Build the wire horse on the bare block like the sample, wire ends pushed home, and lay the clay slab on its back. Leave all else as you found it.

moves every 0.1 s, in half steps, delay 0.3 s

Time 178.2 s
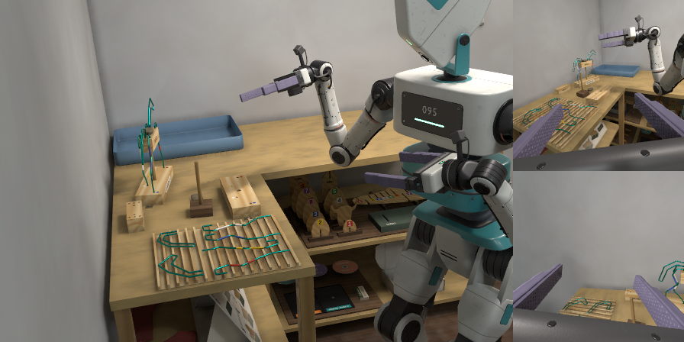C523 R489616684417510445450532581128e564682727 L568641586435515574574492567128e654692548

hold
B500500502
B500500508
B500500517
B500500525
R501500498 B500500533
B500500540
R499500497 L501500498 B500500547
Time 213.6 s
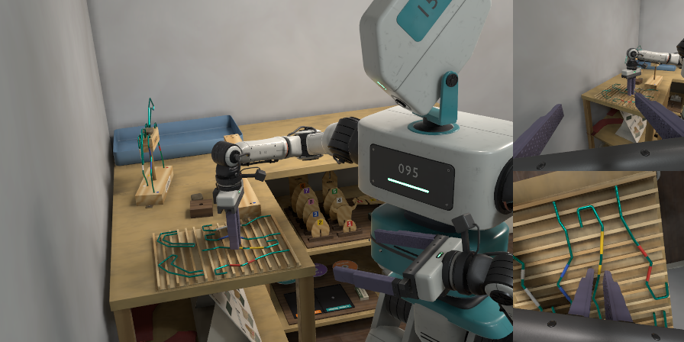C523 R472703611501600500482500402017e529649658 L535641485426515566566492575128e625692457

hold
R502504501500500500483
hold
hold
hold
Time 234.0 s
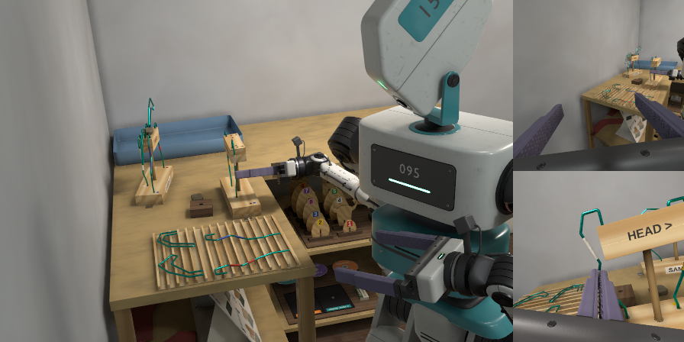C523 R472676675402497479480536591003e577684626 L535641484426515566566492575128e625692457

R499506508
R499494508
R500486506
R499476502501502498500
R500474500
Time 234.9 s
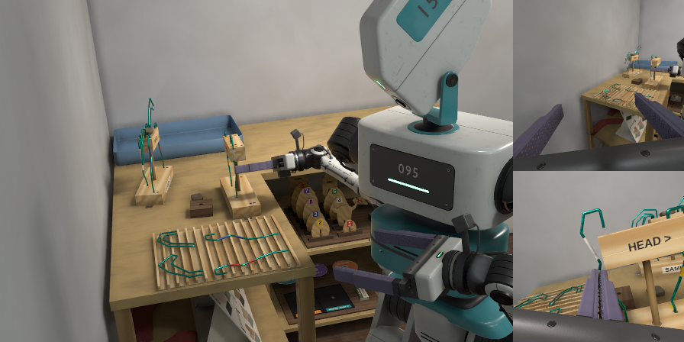C523 R472671676402502482483538591003e581681627 L535641485426515566566492575128e625692457

R500504500
R498506499
R498508499498500499500
R500508500
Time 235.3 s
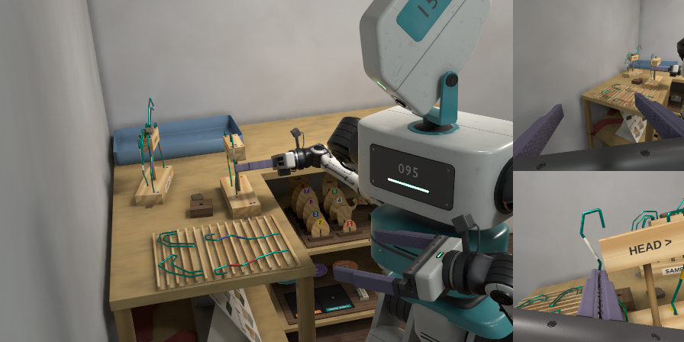C523 R472671676402501481483538591003e581681627 L535641485426515566566492575128e625692457

R500508500
R500510500
R500510500
R500510500
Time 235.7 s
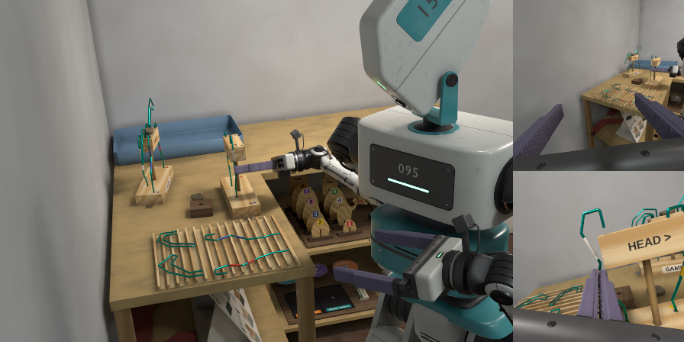C523 R472672676402501482483539591003e580682627 L535641485426515566566492575128e625692457

R500512500
R500512500
hold
hold
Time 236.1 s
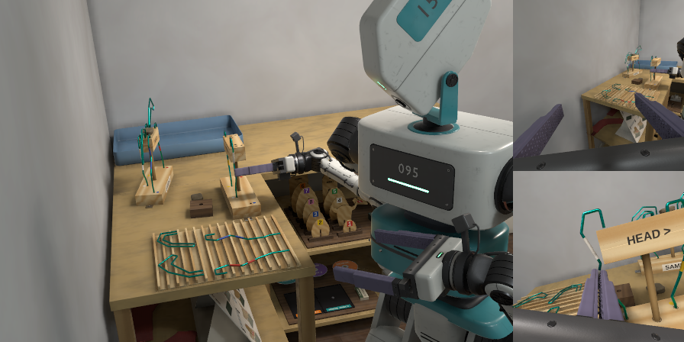C523 R472675676402501481483539591003e580682627 L535641485426515566566492575128e625692457

R500500500
hold
R500502500
R500506500
R500512500
R500514500
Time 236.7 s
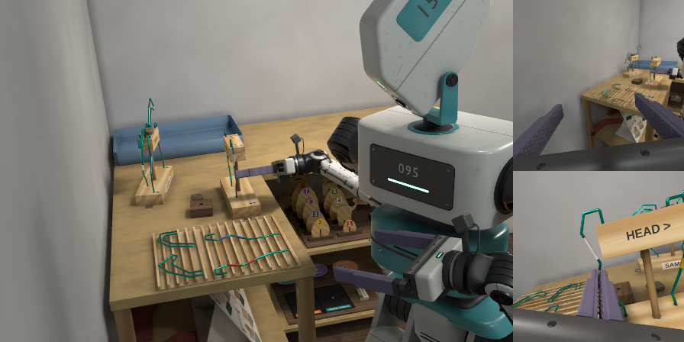C523 R472676676402501481483539591003e580683626 L535641485426515566566492575128e625692457

R500514500
hold
R500504500
hold
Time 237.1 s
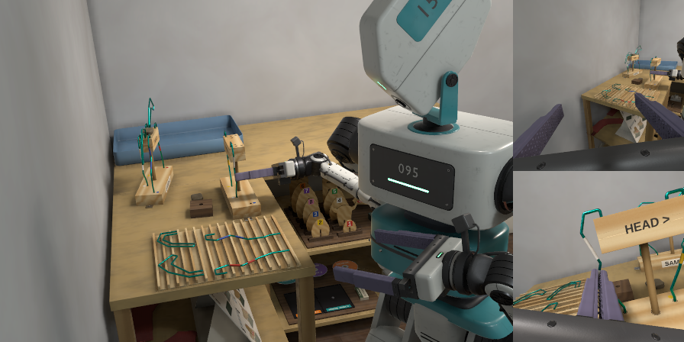C523 R472678676402501481483539591003e579683626 L535641485426515566566492575128e625692457

hold
R500502500500500500510
hold
hold
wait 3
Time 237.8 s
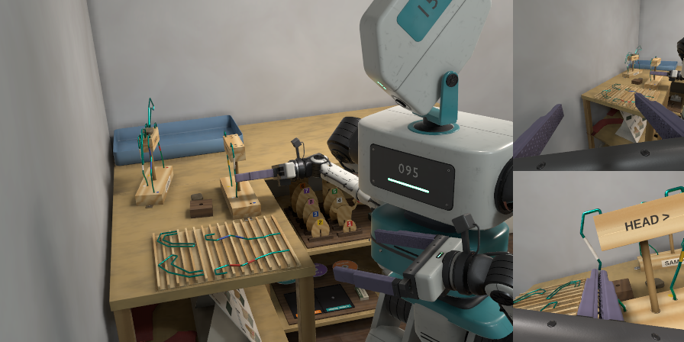C523 R472679676402501481483538591003e579684625 L535641485426515566566492575128e625692457

R510500503
R527498507
R544498508
R554498507
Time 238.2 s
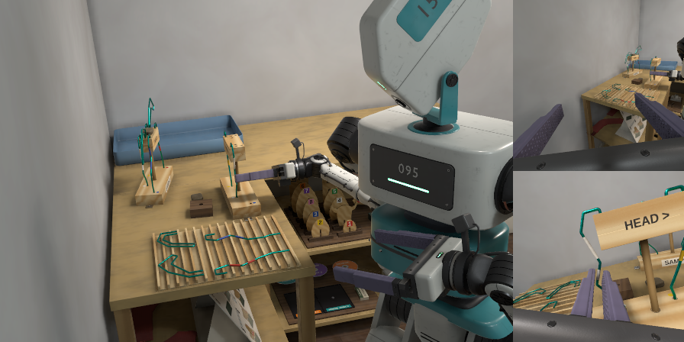C523 R472679676402501481483539591013e579684625 L535641485426515566566492575128e625692457

R540498492501500492500
R509498465500498479500
R482500444499496470500e537476497
R473504435498498466500
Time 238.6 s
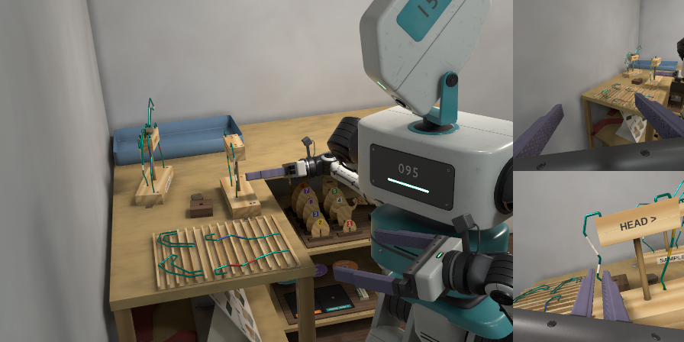C523 R482679677402502482484539591013e583682624 L535641485426515566566492575128e625692457

R469506433499498464500
R465506432499498464500e521458532
R461508433500498466500e499474535
R459508432500498466500e475490538
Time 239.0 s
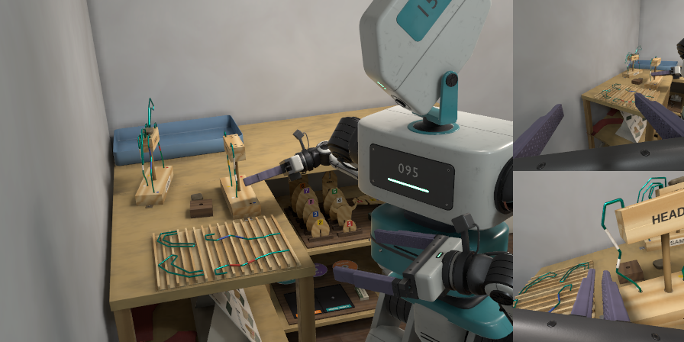C523 R478679665405524480492542590013e591677623 L535641485426515566566492575128e625692457

R456510433499498464500e451504543
R452512434500500462500e425518543
R449514435501502463500e413512550
R449514435503502465500e410488564
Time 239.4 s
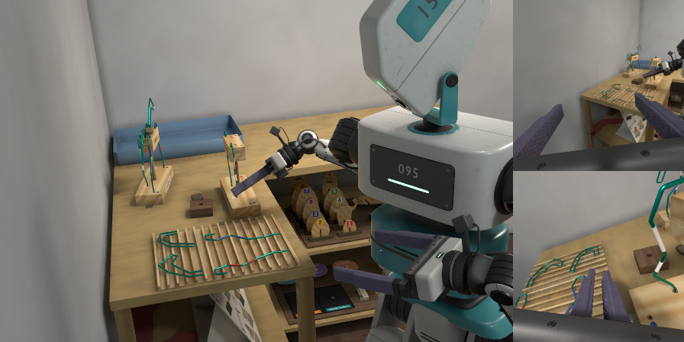C523 R469681650415549479502542591013e592671631 L535641485426515566566492575128e625692457

R451516432503502465500
R449518429503504463500e382474559
R450518427503504463500e363480540
R450518425503506465500e360468531
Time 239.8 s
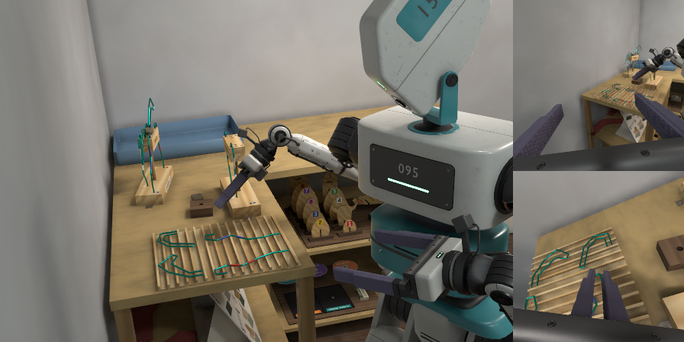C523 R458684635431570480514539591013e574671642 L535641485426515566566492575128e625692457

R454518422505506466500
R456518421505506466500
R457518419507506466500
R460518416507506466500
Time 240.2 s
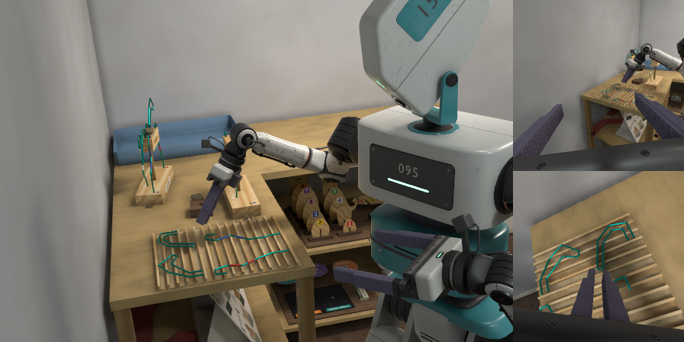C523 R447688619453587485527530591013e546665652 L535641485426515566566492575128e625692457

R466516418508508469500
R471516419507506471500
R475514429506506475500
R478512443504506480500
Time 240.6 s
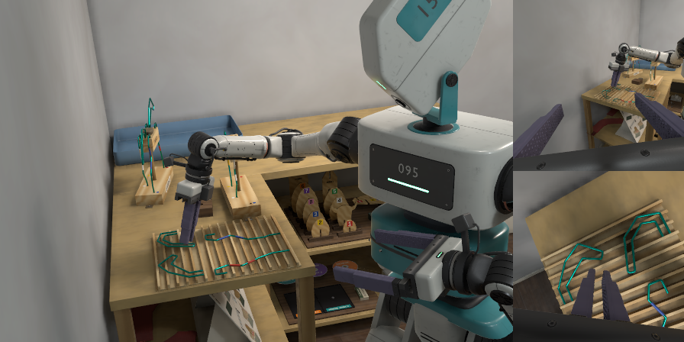C523 R438693601477597492538516591013e515648653 L535641485426515566566492575128e625692457

R482510452501506484500
R486508460500504487500
R491506470501502492500
R497504484
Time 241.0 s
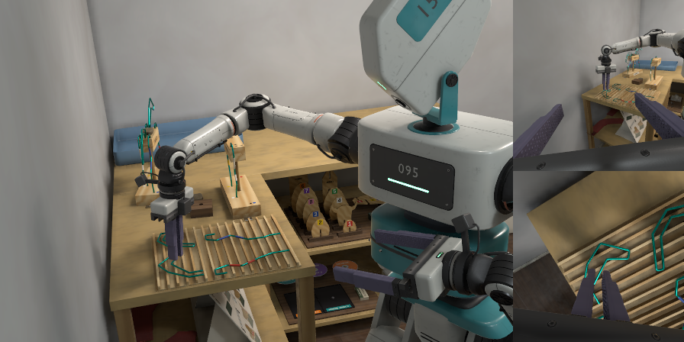C523 R433696588494600500544503590013e492617641 L535641485426515566566492575128e625692457

hold
hold
hold
R498512499
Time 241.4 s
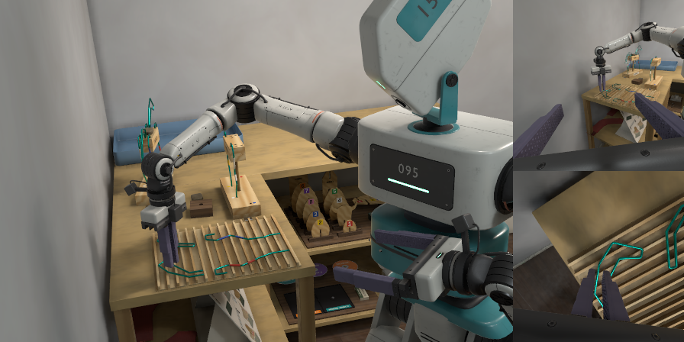C523 R432697583500600501546499589013e485607630 L535641485426515566566492575128e625692457

R500524500
R500528500
R500526500
R500522500
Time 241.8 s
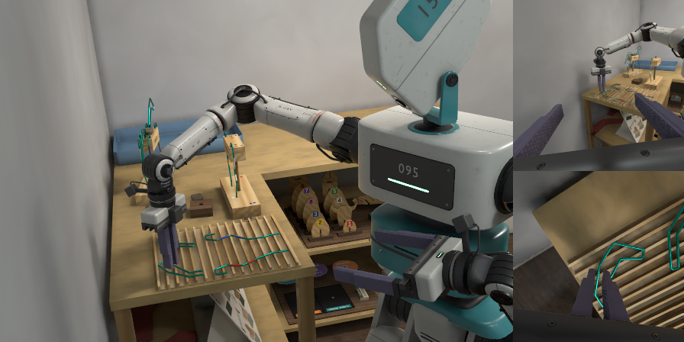C523 R432699583500600500546500589013e485608630 L535641485426515566566492575128e625692457

R500518500
R500510500
hold
hold
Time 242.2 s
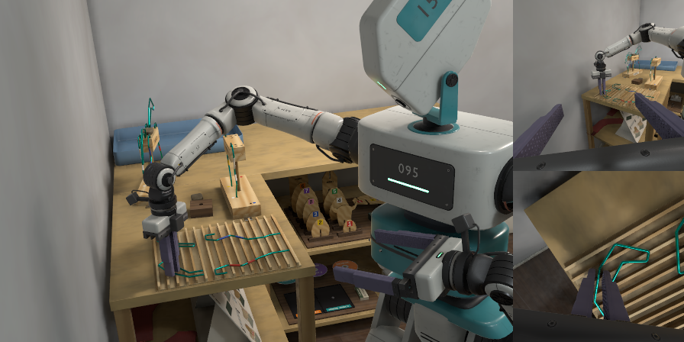C523 R432704583500600500546500589013e484608629 L535641485426515566566492575128e625692457

R500504500498500499487
hold
hold
hold
hold
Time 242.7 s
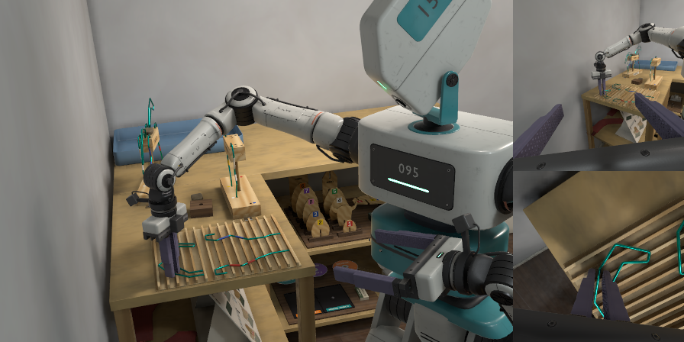C523 R432704583500600500546500589013e484608628 L535641485426515566566492575128e625692457

hold
R499494502
R501478504499500502500
R501454515498500506500
R502436534497500510500
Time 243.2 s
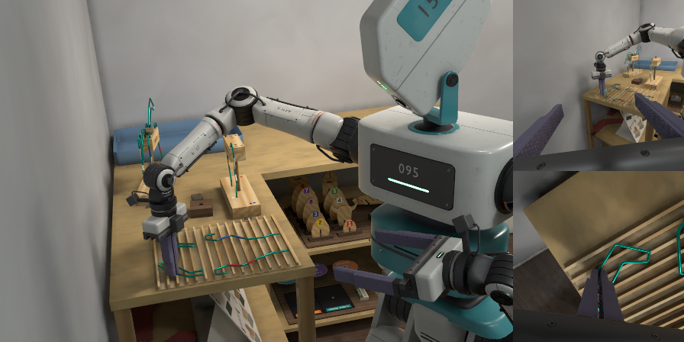C523 R432704583500600500546500589003e484609629 L535641485426515566566492575128e625692457

R502426551496498513500
R506426561495498515500
R508426568494498519500e559646546
R510430575495500522500e552628521
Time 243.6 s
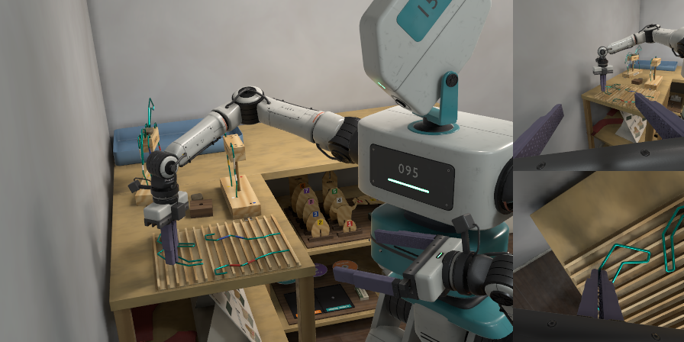C523 R432695587495600498546504589003e490611637 L535641485426515566566492575128e625692457

R511434583497502522500e549594511
R510436585497502522500e546558513
R512438588496500524500e553528523
R511438590496500526500e560512530
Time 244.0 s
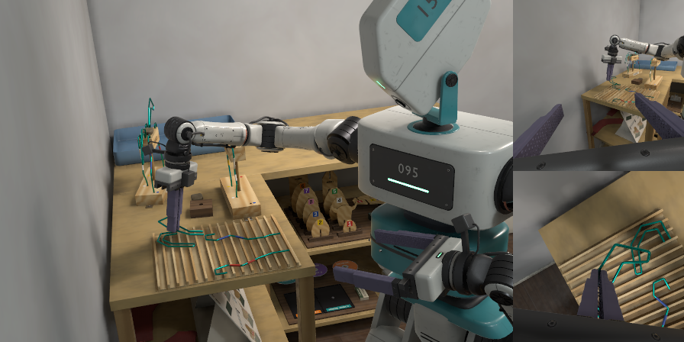C523 R433679601480598492543516589003e503640648 L535641485427515566566492575128e625692457

R511438590496500526500e560506528
R512438588496500526500e557504525
R514440586496500526500e551512516
R516440587495502528500e551514512
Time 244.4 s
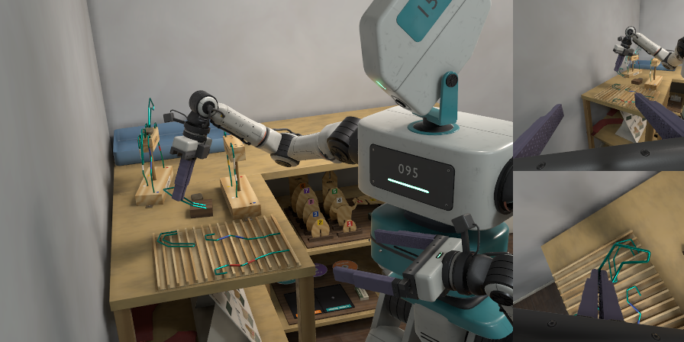C523 R435665619462592488539528588003e515650652 L535641485427515566566492575128e625692457

R518442588495502528500e546514508
R521444586495502528500
R523446587495502528500
R526450588495502528500e531512502
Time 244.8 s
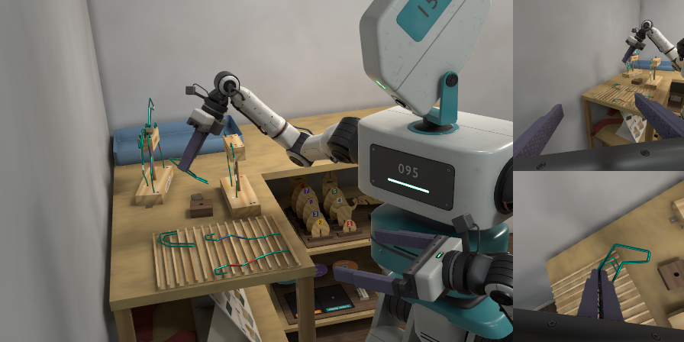C523 R438652638444582484533539586003e526652656 L535641485426515566566492575128e625692457

R531452588495502528500e540504506
R535454587495502530500
R539460588495502530500
R543466589494502532500
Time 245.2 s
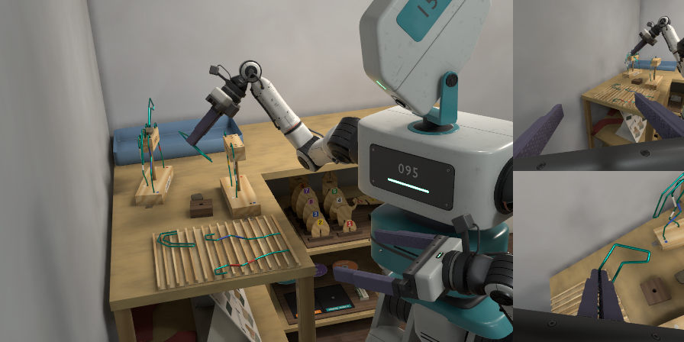C523 R444640658428567482524549584003e533656656 L535641485426515566566492575128e625692457

R545472590496502532500
R547480589496502532500e532508500
R550490587494502532500e534506500
R549500583494502532500e532508498
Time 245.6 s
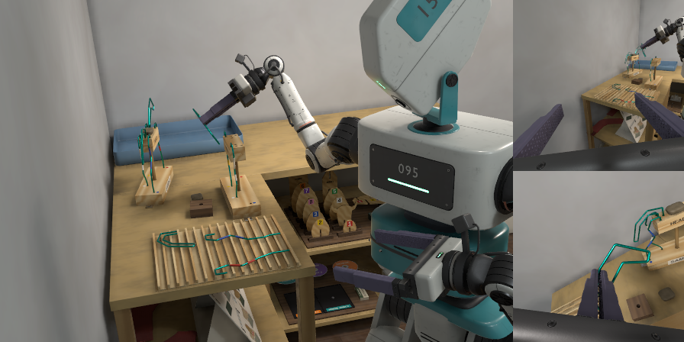C523 R452631677415548480512557581003e539658656 L535641485426515566566492575128e625692457

R540508572495504530500e528508497
R530514558496504524500
R520514542498502518500
R511514531498502514500e512500502
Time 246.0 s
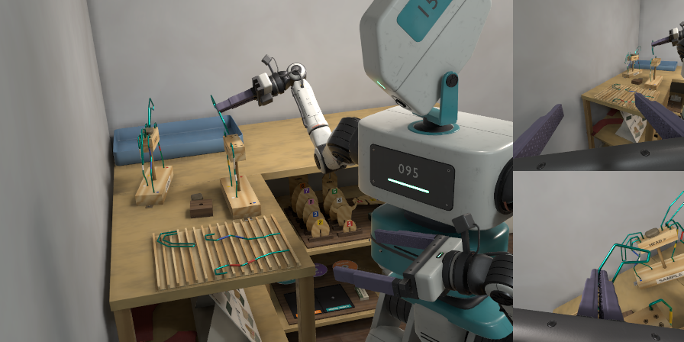C523 R463628697406525479498562579003e545659656 L535641485426515566566492575128e625692457

R507512525498502512500e515500500
R507512523499502510500
R504512520499500510500
R501512517499500510500
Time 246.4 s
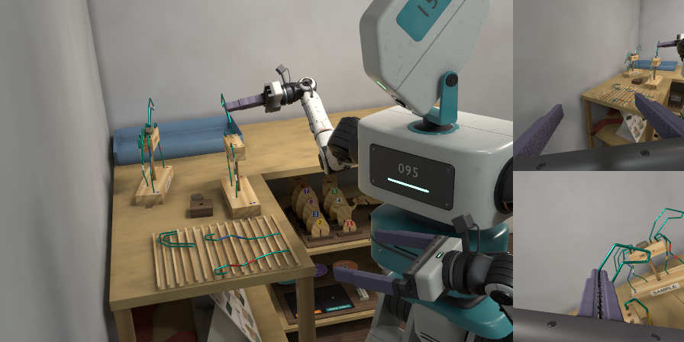C523 R468631707403509480490563577003e548660656 L535641485426515566566492575128e625692457

R500510513e504500499
R501504504499502502500
R502502501
hold
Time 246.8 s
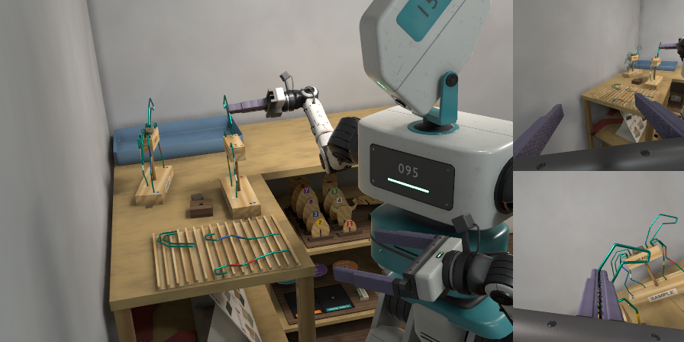C523 R469634711402501480485562577003e548660656 L535641485426515566566492575128e625692457

hold
R496500501
R491502501501498498500
R494504500
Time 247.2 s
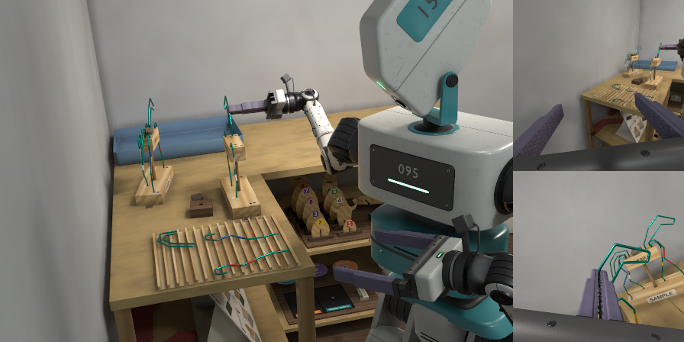C523 R469634712402500481485562577003e549660656 L535641485426515566566492575128e625692457

R498506499501500498500
R500508500
R500508500
R500510500
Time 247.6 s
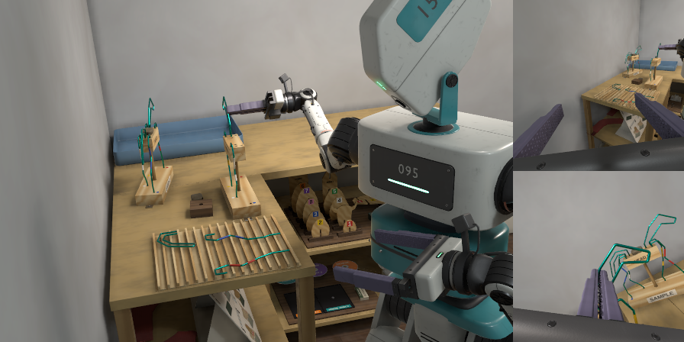C523 R468635712402501480485562577003e548659656 L535641485426515566566492575128e625692457

R500512500
R500514500
R500516500
R500516500
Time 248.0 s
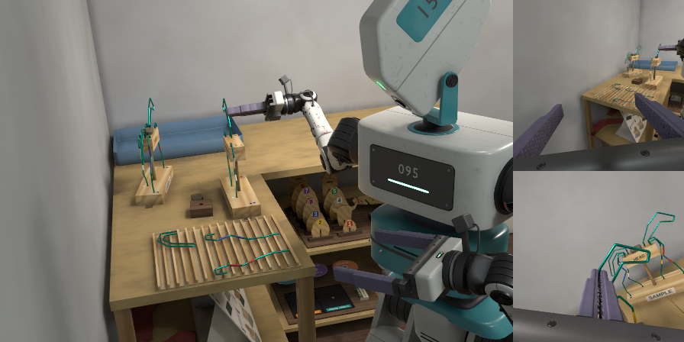C523 R468637712402501480486562577003e548660656 L535641485426515566566492575128e625692457

R500516500
hold
hold
hold
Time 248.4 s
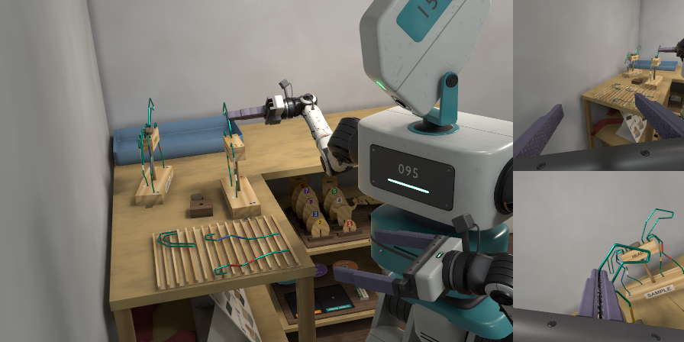C523 R468640712402501480486562577003e548661655 L535641485426515566566492575128e625692457

R500502500500500500510
hold
hold
hold
R510498501
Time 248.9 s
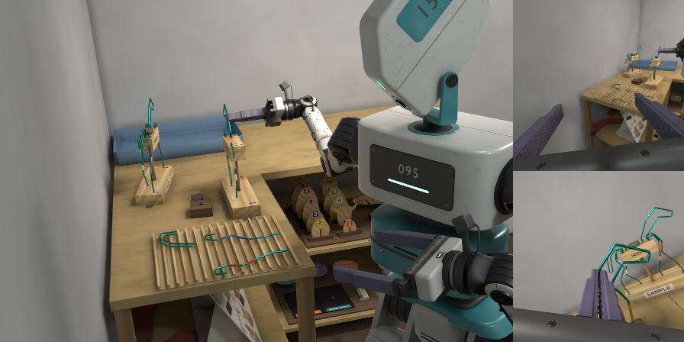C523 R468641712402501480485562577003e548662655 L535641485426515566566492575128e625692457

R530498505e524492504
R548502501501500496500e542494501
R562508489503498490500
R568520465505496485519
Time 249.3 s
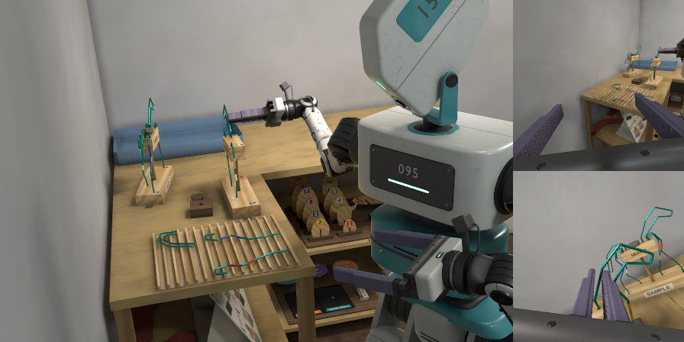C523 R469641712402501480485562577013e549662655 L535641485426515566566492575128e625692457

R569532442506494475500
R559542422508494469500e562532465
R543544413509492465500e553528465
R524546411509492465500e546522468
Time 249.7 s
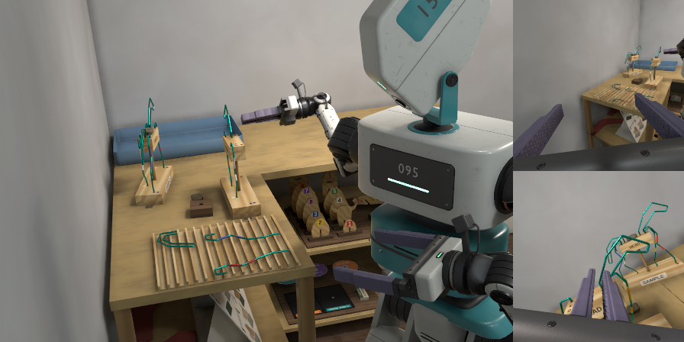C523 R481643709402508480489562578013e560662653 L535641485426515566566492575128e625692457

R509546413511490466500e538514474
R496546413511490466500e527508481
R484544413509490465500e518502489
R472542416511492466500e509498497
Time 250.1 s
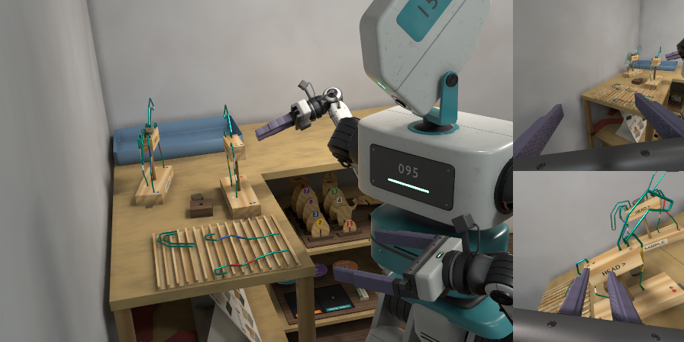C523 R491653692409534477501557582032e572669646 L535641485426515566566492575128e625692457

R463542419511492466500e498492508
R454542422511492466500e485484520
R446542426511490466500e471476531
R439540428513492466500e456470540
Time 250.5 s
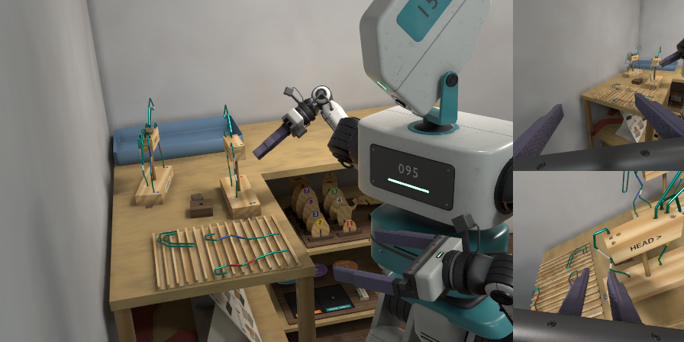C523 R488663673422558476510549587032e577670642 L535641485426515566566492575128e625692457

R433540432512492468500
R428538435512492470500
R427538439512492470500
R426540443513494473500e392468528
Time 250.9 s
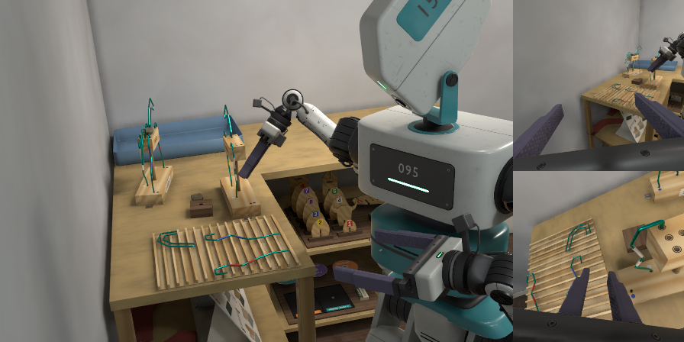C523 R477672656442579478516537591032e571665649 L535641485426515566566492575128e625692457

R423538444512494475500e378476513
R421536445512494475500
R422538448512492475500
R426538449512492476500
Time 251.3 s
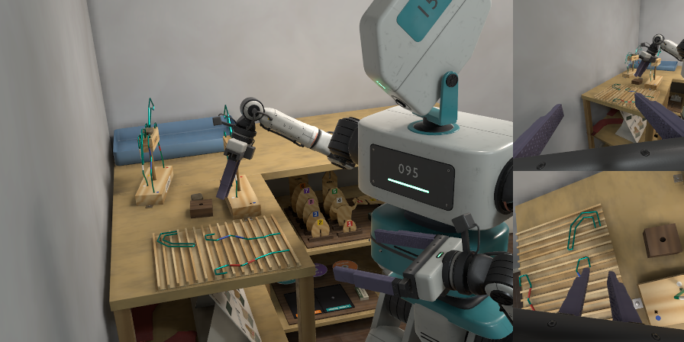C523 R461681642463592484518524595032e551656657 L535641485426515566566492575128e625692457

R430536450509494478500e386446476
R436532456509496480500e395450466
R446526466509496484500e416440469
R457520471506496489500
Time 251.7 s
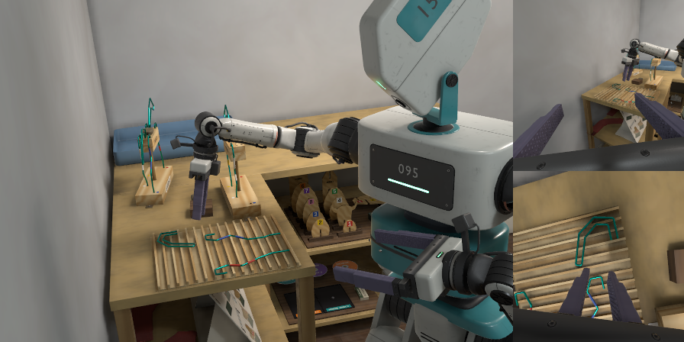C523 R444689631483598492516511598032e524645658 L535641485426515566566492575128e625692457

R466516476503496490500
R476510484502498494500
R488504492
hold
